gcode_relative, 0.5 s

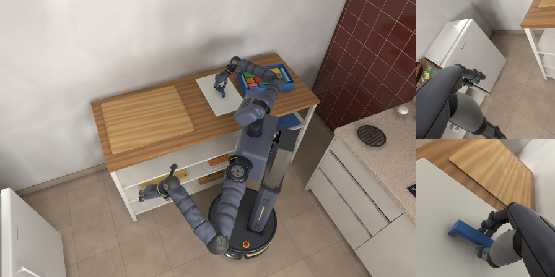R 390 -547 127, 0 0 -100, 75 66 0, 17, tips 15 31 124, 24 63 125, 7 63 125, -9 40 59, -21 41 53. L 418 414 243, 0 0 -100, -99 -15 0, 96, tips 15 12 123, 21 -106 124, 4 -106 125, -13 -107 122, -28 -104 102. Base. Camera -33 949 1572, 20 -58 -79, -94 -34 1

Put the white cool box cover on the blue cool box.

T1 G91 G1 X-74.4 Y-87.1 Z14.3 A-0.1 B-0.1 C-28.2 S2.6
T1 M100 (ring) -0.9 0.8 -1.7
